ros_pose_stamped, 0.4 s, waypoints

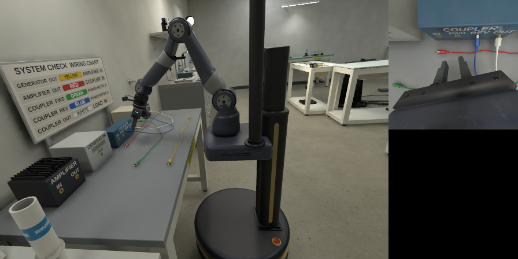R 567 -7 91, 42 12 -90, 28 -96 0, 28. Base. Camera 80 922 444, 14 -91 -38, -99 -11 -10
pose: {position: {x: 0.5671, y: -0.0074, z: 0.0908}, orientation: {x: -0.965, y: -0.136, z: -0.222, w: 0.029}}
gripper: {position: 0.0279}
base: {forward: 0.0000, left: 0.0000, turn_left: 0.000}

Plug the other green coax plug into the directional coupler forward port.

pose: {position: {x: 0.5214, y: 0.0937, z: 0.0955}, orientation: {x: -0.905, y: -0.361, z: -0.207, w: 0.086}}
base: {forward: 0.0003, left: 0.0000, turn_left: 0.000}
